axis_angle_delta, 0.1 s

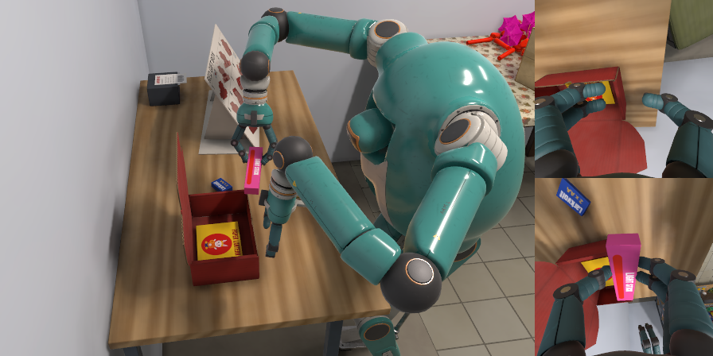R 422 -67 167, 5 25 -97, -98 18 -1, 31, tips 0 -24 145, 12 24 146, -12 24 146. L 423 220 158, 17 -8 -98, 19 98 -5, 45, tips 0 32 129, 12 -30 131, -12 -31 130. Base. Camera 530 956 915, -11 -78 -62, -99 14 0

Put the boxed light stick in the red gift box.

right position: 0.0 -0.2 0.0; rotation: 0.99 -0.07 -0.11 0.1; gripper: 1.6; thumb: 0.0 1.1 -0.3; index: 0.0 -1.1 -0.3; middle: 0.0 -0.9 -0.3
left position: 0.0 -0.2 0.0; rotation: 1.00 -0.02 -0.01 0.1; gripper: 4.5; thumb: 0.0 0.0 0.0; index: 0.0 0.0 0.0; middle: 0.0 0.0 0.0
base: 0.1 1.5 0.0
